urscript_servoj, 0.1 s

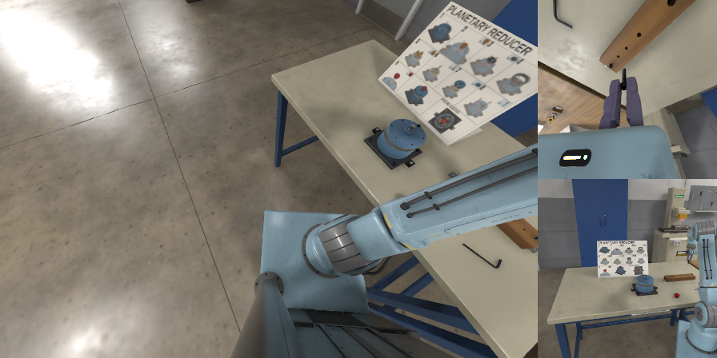R joints 66 30 -20 84 -12 81 -19, 170 -533 1033, 1 -1 -100, 100 -2 1, 9. Torso joints 463. Camera 2 188 1429, 43 3 -90, 6 -100 0
servoj([1.1490, 0.5190, -0.3437, 1.4579, -0.2091, 1.4075, -0.3292])
rq_move(225)
set_torso([0.463])

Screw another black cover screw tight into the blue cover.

servoj([1.1417, 0.4557, -0.2506, 1.5397, -0.2562, 1.3683, -0.5959])
rq_move(255)
